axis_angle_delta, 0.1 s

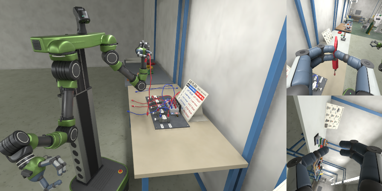R 403 -611 282, 97 18 -16, 8 42 91, 24, tips 0 -21 130, 12 20 130, -12 20 131. L 394 245 581, 72 -67 -21, -68 -73 2, 0, tips 0 9 129, 12 -8 131, -12 -8 131. Base. Camera 847 -885 804, -36 84 -40, 92 39 0

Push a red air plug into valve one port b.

right position: 0.0 0.0 0.0; rotation: -0.07 -0.33 -0.94 0.1; gripper: 2.4; thumb: 0.0 0.0 -0.1; index: 0.0 0.0 0.0; middle: 0.0 0.0 0.0
left position: -3.2 5.1 -1.7; rotation: -0.16 -0.92 0.35 11.3; thumb: 0.0 -0.7 -0.4; index: 0.0 0.6 -0.4; middle: 0.0 0.6 -0.4
base: 0.0 0.0 0.0
